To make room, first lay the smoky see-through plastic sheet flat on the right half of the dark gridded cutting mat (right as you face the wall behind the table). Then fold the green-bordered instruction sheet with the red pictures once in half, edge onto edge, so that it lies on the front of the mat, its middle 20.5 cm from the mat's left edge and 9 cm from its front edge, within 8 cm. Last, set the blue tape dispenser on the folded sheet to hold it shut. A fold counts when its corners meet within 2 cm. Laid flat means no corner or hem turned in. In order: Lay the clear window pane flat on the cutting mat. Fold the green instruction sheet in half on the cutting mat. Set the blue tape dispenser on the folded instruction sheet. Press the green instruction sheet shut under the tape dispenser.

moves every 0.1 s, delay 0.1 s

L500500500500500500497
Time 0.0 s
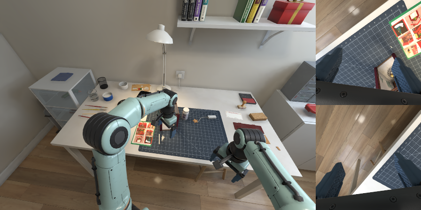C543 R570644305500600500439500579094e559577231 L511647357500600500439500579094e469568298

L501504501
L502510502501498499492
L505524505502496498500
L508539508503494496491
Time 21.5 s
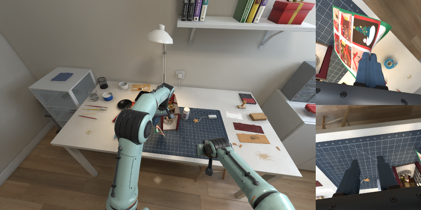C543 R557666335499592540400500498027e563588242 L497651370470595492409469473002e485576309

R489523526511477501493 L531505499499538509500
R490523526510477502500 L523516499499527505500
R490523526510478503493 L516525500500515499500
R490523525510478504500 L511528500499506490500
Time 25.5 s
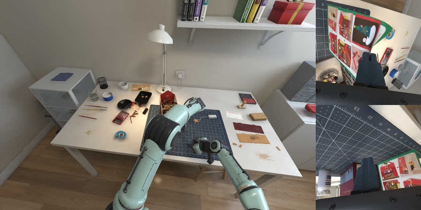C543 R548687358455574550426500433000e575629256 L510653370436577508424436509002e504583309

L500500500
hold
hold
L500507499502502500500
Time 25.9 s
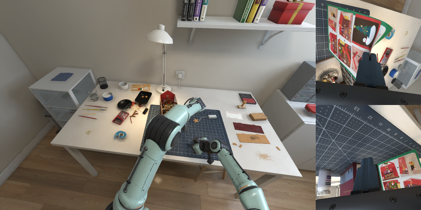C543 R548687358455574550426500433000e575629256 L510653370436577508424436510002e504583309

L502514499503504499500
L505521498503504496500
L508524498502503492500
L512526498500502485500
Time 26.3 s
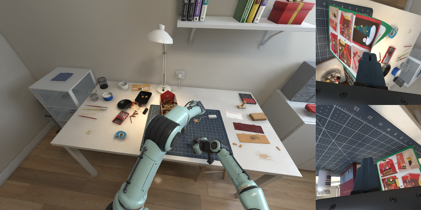C543 R548687358455574550426500433000e575629256 L511659370439578513422438511002e504582309

L513527498498501478500
L513528498496500471500
L513528499495500465500
L512529499495500462500
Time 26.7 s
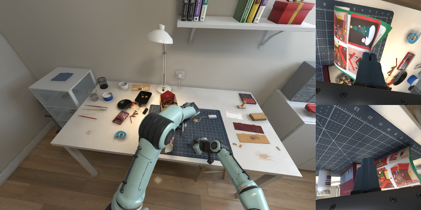C543 R548687358455574550426500433000e575629256 L515668369463592510409461513002e497580310

L511528499495500459500
L509527498494499457500
L507524499494499455500
L504522500494499454500
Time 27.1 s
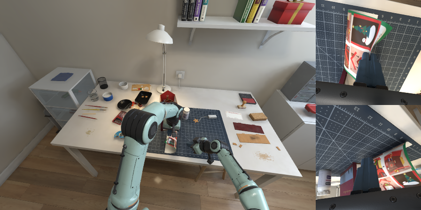C543 R548687358455574550426500433000e575629256 L518676368501600504401500514002e487577311

L502520502495499454500
L500516504496499459500
L499513504497499466500
L500508504499499477500
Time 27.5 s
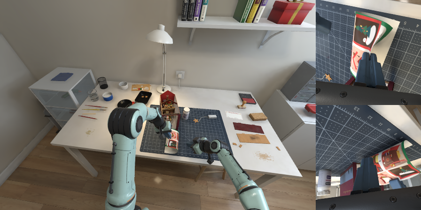C543 R548687358455574550426500433000e575629256 L519682368546589498412546511002e475579315

hold
hold
L500500500500500498500
hold
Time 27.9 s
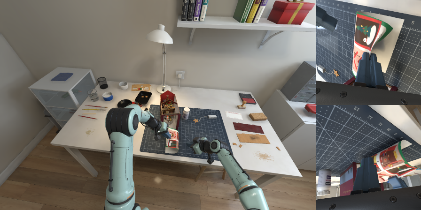C543 R548687358455574550426500433000e575629256 L519684369559581498420558511002e471583319

hold
L501506500500500501500
R499500500 L501513500500500502500
R493501503 L503522499500499503500
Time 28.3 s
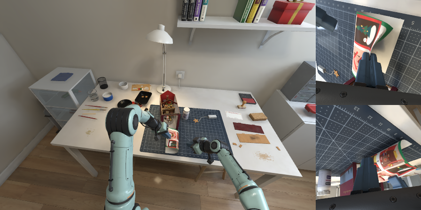C543 R548687358455574550426500433000e575629256 L519684369559581498419558511002e471583319

R485501507 L503528499501499504500
R475502513500499500500 L503530499501499505500
R468503517 L502529500
R463503519 L502525500500499503500
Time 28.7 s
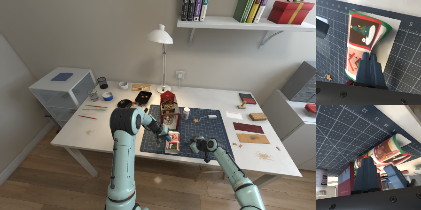C543 R543687361455574550426500433000e573629258 L520693369555584499417555510002e473586322

R462504519500499500500 L501520500
R465503518 L500516500
R471502514 L500513500
R481501509 L500509500
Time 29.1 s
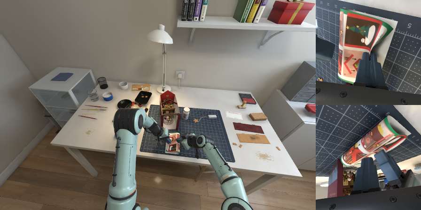C543 R530688367454574549427500432000e562632265 L520700368553585499416553509002e474590326

hold
L500502500
hold
hold
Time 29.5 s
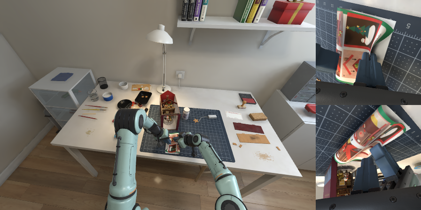C543 R528688368454574549427500432000e560632266 L520701369553585500416553510002e474591326

R500507501
R500513501
R501518500
R503520500
R505518500
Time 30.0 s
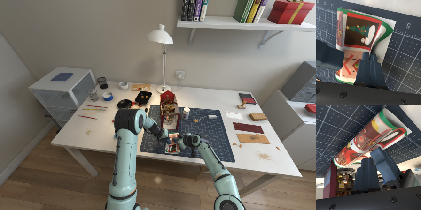C543 R528691368454574549427500432000e560634266 L520701369553585499416553510002e474591326

R506517499
R506513499
R505512499
R505510500
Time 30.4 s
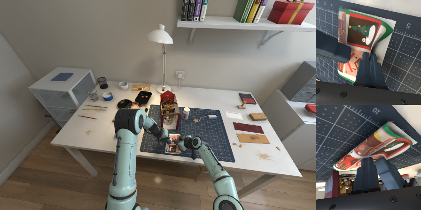C543 R529697368454574549427500432000e560637266 L520701369553585499416553510002e474591326

R504509500
R503506500
hold
hold
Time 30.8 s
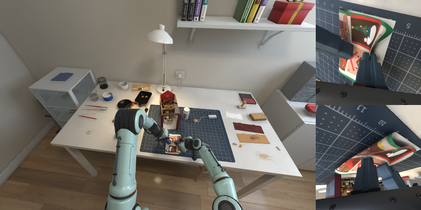C543 R530700368454574549427500432000e560640266 L520701369553585499416553510002e474591326

hold
hold
R502501500
R504501500 L500501500500500500512
L500498500
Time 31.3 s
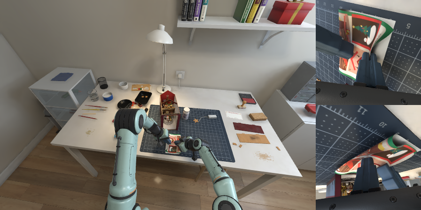C543 R531700368454574549427500432000e560640266 L521700369554584499416554510012e474591326

R503501500 L498499500
R501501500 L498498500
R501501500500500499500 L498497500
L497492500
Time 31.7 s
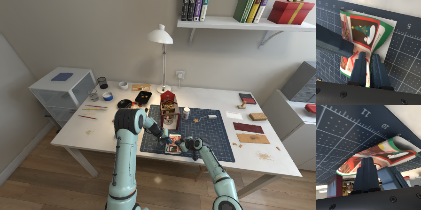C543 R532700368454574549427500432000e560640266 L521700368554584499416553509014e474591326

L493485501501500501504
L484476502
L473471503502501503523
L454473507504502507500
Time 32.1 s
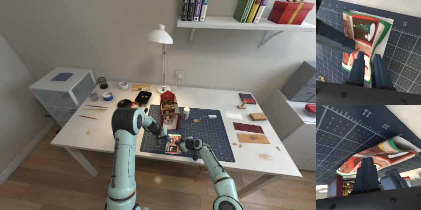C543 R532700368454574549427500432000e560640266 L516694369553585500415552510038e473586322

L435479511507503511519
L419485515510504514500
L411489516512505516514
L408493517512506516500
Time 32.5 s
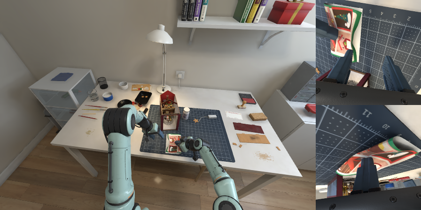C543 R532700368454574549427500432000e560640266 L494688373541591507410539518071e468580317

L407495517513506516511
L406498517513507516500
L406500517514507515508
L407503516514507514500
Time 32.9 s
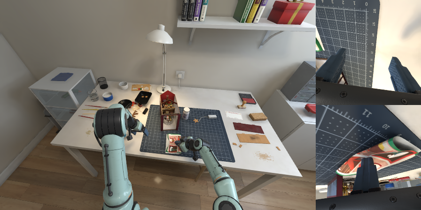C543 R532700368454574549427500432000e560640266 L465687378526595518407521529090e463579315

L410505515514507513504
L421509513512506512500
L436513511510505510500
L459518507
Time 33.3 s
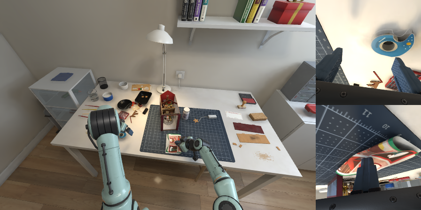C543 R532700368454574549427500432000e560640266 L439689382516594529407504537094e456583317

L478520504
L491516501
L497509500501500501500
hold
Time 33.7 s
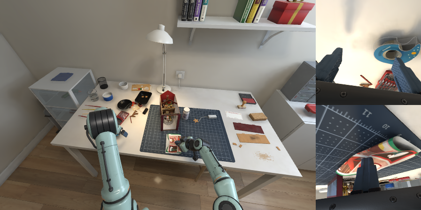C543 R532700368454574549427500432000e560640266 L434694383513594531408500539094e454586319

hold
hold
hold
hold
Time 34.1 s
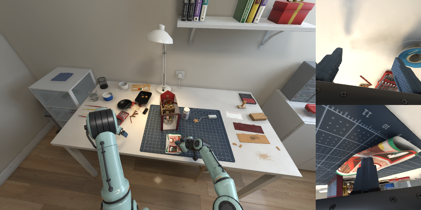C543 R532700368454574549427500432000e560640266 L434694383513594532408500539094e454586319

L495499502500502500500
L487498504500503500500
L475496508500506500500
L464496511500508500500
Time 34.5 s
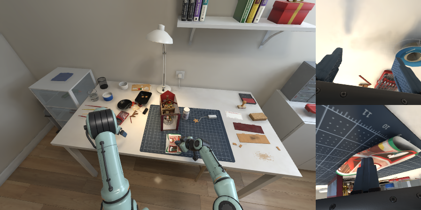C543 R532700368454574549427500432000e560640266 L430694384514594531409500541094e452587320

L457498513500509500500
L455501513500510500500
L461503511500508500500
L470503508500506500500
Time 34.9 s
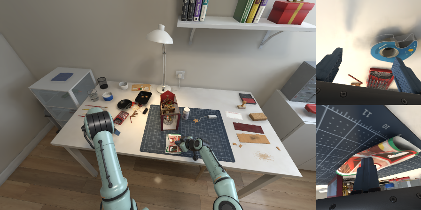C543 R532700368454574549427500432000e560640266 L417694388517594529413500550094e446594324

L482502505500504500500
hold
hold
hold
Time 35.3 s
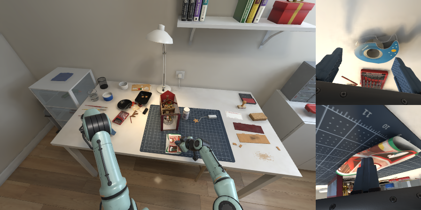C543 R532700368454574549427500432000e560640266 L413694389518594529415500553094e443598325

hold
L495502502500501500500
L490505503500502500500
L490511503
L492516502
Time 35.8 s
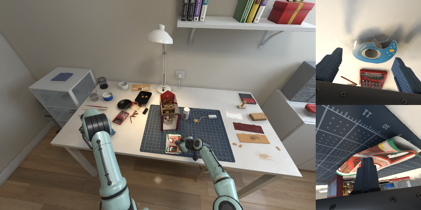C543 R532700368454574549427500432000e560640266 L411695389519594529416500554094e442600326

L497518501
L499518501
L500513500
L500507500500500500460
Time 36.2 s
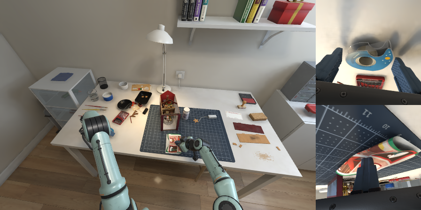C543 R532700368454574549427500432000e560640266 L410699390519594528416500555094e440603327

L500503500500500500460
L500501500500500500460
L500501500500500500490
L500501500500500500490
L500501500500500500490
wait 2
L500500500
L500493500
L501484500
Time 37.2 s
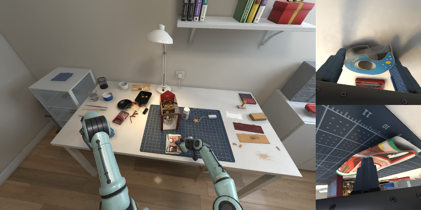C543 R532700368454574549427500432000e560640266 L410701390519594529416500555083e440604327

L505473499500502500500
L513468497500505500500
L530472492500511500500
L549480487500517500500
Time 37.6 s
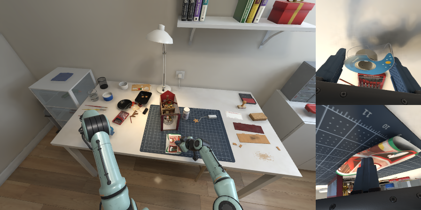C543 R532700368454574549427500432000e560640266 L411695389519594528417500556083e442600325

L565489482500523500500
L573494479500526500500
L577496478500527500500
L578498478500527500500
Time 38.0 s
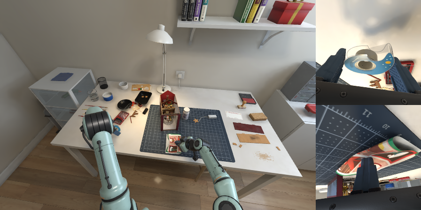C543 R532700368454574549427500432000e560640266 L431690384526594523433500575083e450588320

L578498479499527500500
L576499481499527500500
L575500483500527500500
L574501485500526500500
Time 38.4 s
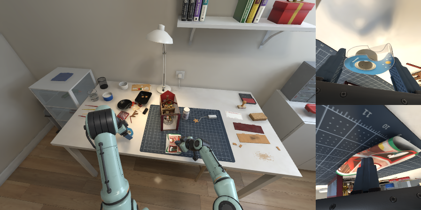C543 R532700368454574549427500432000e560640266 L455689378531594514458500591083e457583317

L573502486500525500500
L571502488500525500500
L570502489500524499500
L569503490500524499500
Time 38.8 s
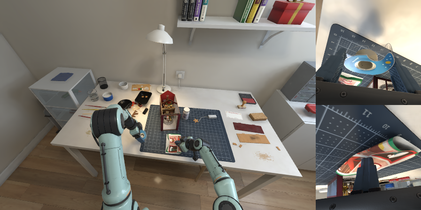C543 R532700368454574549427500432000e560640266 L478690374533594505485500599083e462582317

L568504491500523500500
L567504492500523500500
L566504492500523500500
L563503493500522500500
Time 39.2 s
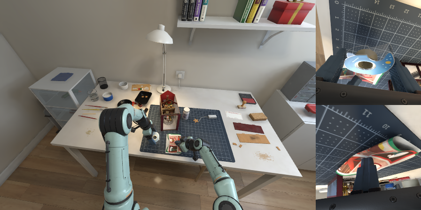C543 R532700368454574549427500432000e560640266 L499691371534594496510500599083e468584321

L553503493500518500500
L541502495500514500500
L525502497
hold
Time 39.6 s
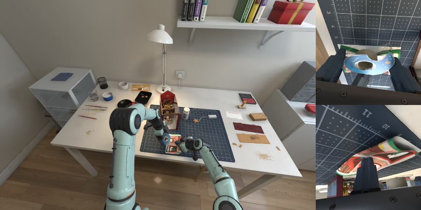C543 R532700368454574549427500432000e560640266 L514692369533594490528500596083e473587323

hold
hold
hold
hold
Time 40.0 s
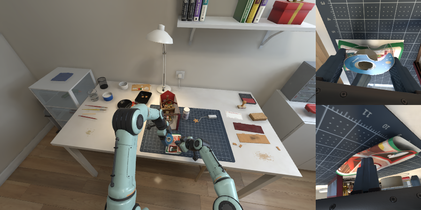C543 R532700368454574549427500432000e560640266 L518692369532594489531500595083e475588324

L500506501
L500512501
L501516501
L503517501
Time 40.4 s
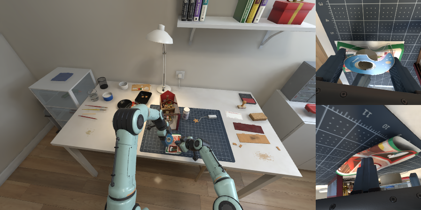C543 R532700368454574549427500432000e560640266 L518694369532594489531500595083e475589324

L506514500
L507512500
L506510499
L503509500
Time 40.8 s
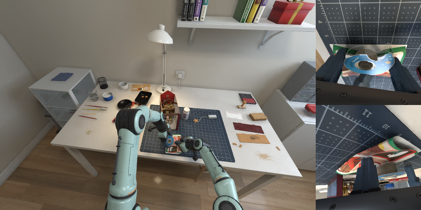C543 R532700368454574549427500432000e560640266 L519698369533594489531500595083e476592327

hold
L501507499
hold
hold
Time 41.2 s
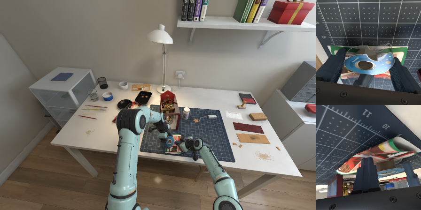C543 R532700368454574549427500432000e560640266 L520700369532594489531500595083e476592327

hold
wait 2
R501496499
R502490497500500500510
R506481494500500500509
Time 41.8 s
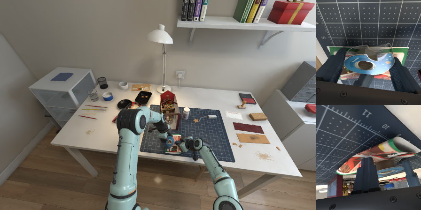C543 R532699367454574549427500432002e561639266 L520700369532594489531500595083e476593327

R511474489500500500528
R518469481
R524466473499500500540e535470474 L500502500500500500512
R527464468500500500520e537468469 L500501500
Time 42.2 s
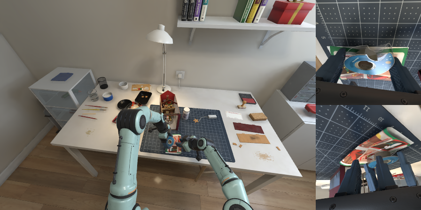C543 R536692364454574549427500432044e565633263 L520700369533594489531500595084e476593327

R528463466500500500523 L500499500
R529463466
R528464466500500500508 L500497500
R524470472 L500492500
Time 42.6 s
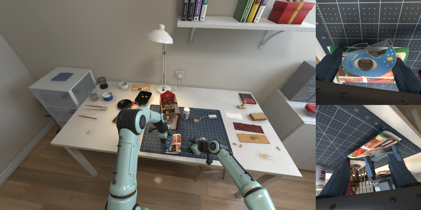C543 R544680353455574549427501432080e577623253 L520700369533594489531500595094e476593327

R518478478 L500483500
R510487487 L496471499
R505493493 L489462498
L472455494
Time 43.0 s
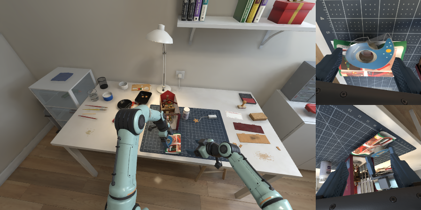C543 R550673347455574549427501432080e582616245 L519694369533594489531500595094e476590325

L455451491
L443450489
L441452488
L450461489
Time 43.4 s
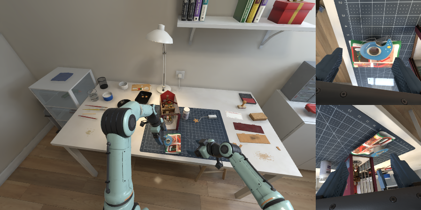C543 R550672346455574549427501432080e583616244 L504677366533594490531500595094e468578313

L463472492
L478484495
L489492498
L496497499
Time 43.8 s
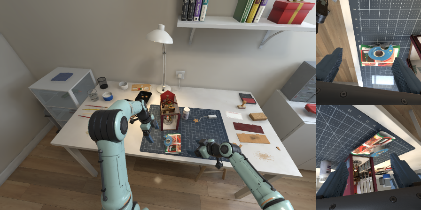C543 R550672346455574549427501432080e583616244 L494670364533594490531500595094e466574308

hold
hold
hold
R496505506500500500489 L505504502500500499500
R490510513500500500465 L512510503499500498500
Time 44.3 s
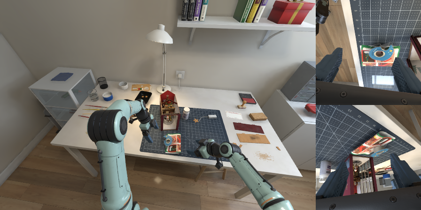C543 R550673347455574549427501432068e582616244 L494670364533594489531500595094e465574308

R481518523 L523519506499499497500
R475523532500499500476 L533526509498498496500
R470528537 L539531511498497495500
R469530539500500500481 L542533511498497494500
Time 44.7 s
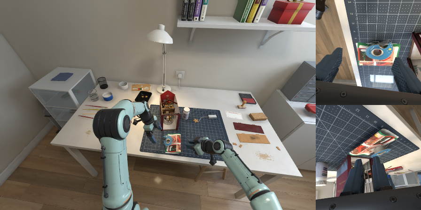C543 R545678354454574549427500431020e579620250 L501675366536593488530500595094e466576312

R469531538 L539533510499497494500
R472532534 L535532508499497495500
R479531524 L527528506
R488528514 L519523504e511515514
